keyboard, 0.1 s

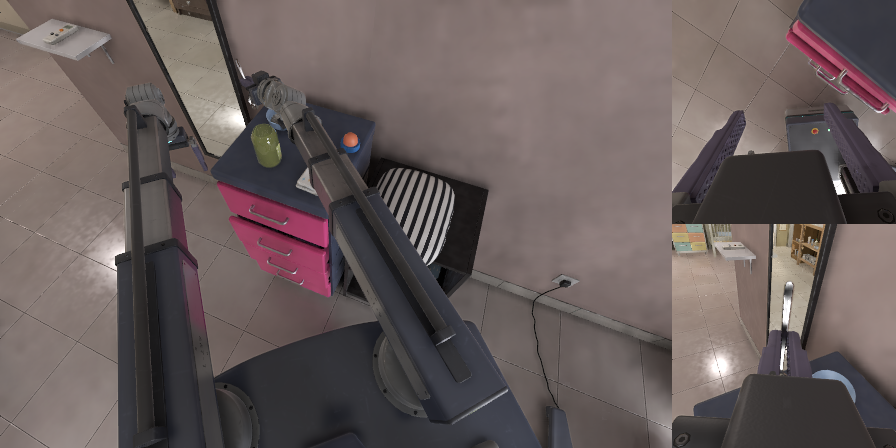R -246 515 776, -59 29 76, 79 0 61, 6. L -432 685 605, 0 100 0, 95 0 30, 80. Camera 800, 0 85 52, 100 0 0

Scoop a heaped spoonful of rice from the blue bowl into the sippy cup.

R> a6 f11 w16 k2 q2 l2 x6
